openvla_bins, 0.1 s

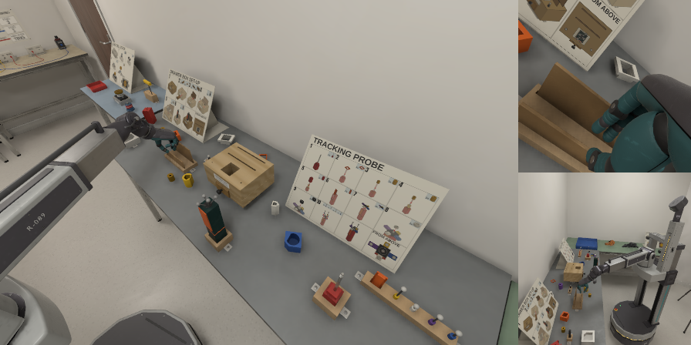R -408 -108 1069, 5 71 70, 70 -52 48, 15, tips 15 32 122, 23 63 123, 6 63 123, -9 32 78, -18 32 70. Base. Camera 756, -6 -71 -70

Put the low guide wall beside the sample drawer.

127 130 137 128 127 126 40 128 129 128 128 127 128 128 127 128 128 128 128 128 128 128 128 128 128
